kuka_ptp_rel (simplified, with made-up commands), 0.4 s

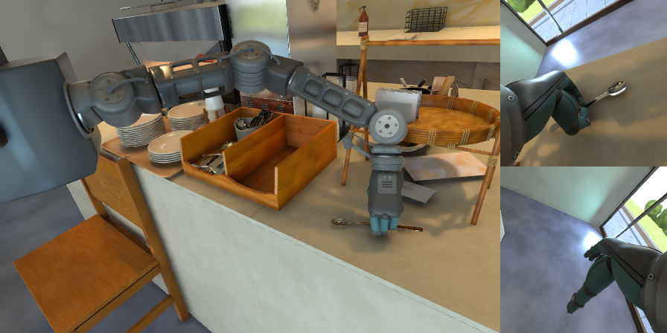R joints 123 12 -102 93 -94 78 -98, 526 68 1180, 0 0 -100, 100 0 0, 96, tips 15 -12 123, 21 106 124, 4 106 125, -13 107 122. L joints 38 95 -63 67 135 -61 -79, 376 703 900, -12 6 -99, -80 58 13, 0, tips 17 -34 106, 19 -53 108, 7 -43 70, -10 -41 62. Torso joints 345. Base. Camera 796 328 1396, -84 23 -50, 34 93 -14

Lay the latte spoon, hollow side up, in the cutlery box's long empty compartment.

R: PTP_REL {A1 -0.01, A2 -0.08, A3 0.01, A4 -0.10, A5 0.00, A6 -0.01, A7 -0.01}
L: PTP_REL {A1 0.59, A2 0.99, A3 1.15, A4 0.59, A5 -0.88, A6 -1.44, A7 1.16}
L: GRIP(0.5)
